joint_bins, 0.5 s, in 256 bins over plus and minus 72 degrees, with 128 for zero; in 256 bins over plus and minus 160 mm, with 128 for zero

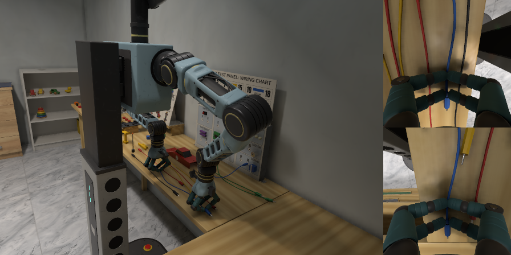R joints 14 77 -86 127 25 -50 75, 162 -278 3, -2 4 -100, 100 -3 -2, 0, tips 19 -6 109, 19 7 109, -19 11 108, -19 -10 108. L joints 19 35 -91 118 18 -81 88, 164 65 4, 0 -3 -100, -100 1 0, 0, tips 19 6 109, 19 -7 109, -19 -9 109, -19 9 108. Torso joints 758. Base. Camera -366 -887 593, 57 76 -31, 81 -59 5

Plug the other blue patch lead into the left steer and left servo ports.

150 135 143 142 184 100 77 0 128 127 129 128 130 130 128 129 129 128 127 129 146 122 135 144 150 104 107 0 128 129 129 128 126 129 128 127 129 128 129 129 128 128 128 128
